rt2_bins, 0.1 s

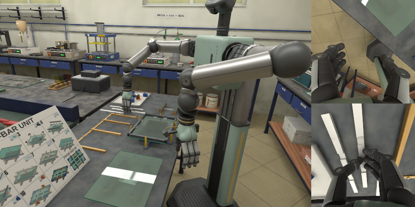R 510 -400 884, 0 -1 -100, 53 85 -1, 0, tips 0 -9 145, 23 7 146, 0 7 146, -23 7 146. L 410 376 989, 0 1 -100, 2 -100 -1, 89, tips 0 54 145, 23 -52 147, 0 -53 147, -23 -52 147. Base. Camera 715 960 1456, -28 -89 -36, -96 29 3

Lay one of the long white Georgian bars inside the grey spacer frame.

0 128 128 129 128 128 128 255 128 128 128 128 128 128 128 128 128 128 128 128 128 128 128 128 128 128 74 128 128 128 128 128 128 128 128 128 128 128 128 128 128 128
